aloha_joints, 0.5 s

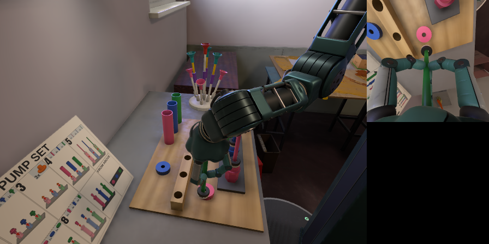R joints -67 24 72 -40 -99 -89, 316 367 140, 0 0 -100, -86 50 0, 6, tips 0 -15 136, 8 5 137, -9 5 136. Torso joints 840. Base. Camera 178 685 549, 44 -70 -56, -85 -52 -2
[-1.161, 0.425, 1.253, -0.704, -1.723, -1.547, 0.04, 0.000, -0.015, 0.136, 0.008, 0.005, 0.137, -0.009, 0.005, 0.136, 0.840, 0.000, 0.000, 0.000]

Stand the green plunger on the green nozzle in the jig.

[-0.956, 0.326, 1.686, -0.729, -1.848, -1.926, 0.00, 0.000, -0.009, 0.132, 0.000, 0.000, 0.130, 0.000, 0.000, 0.130, 0.840, 0.000, 0.000, 0.000]
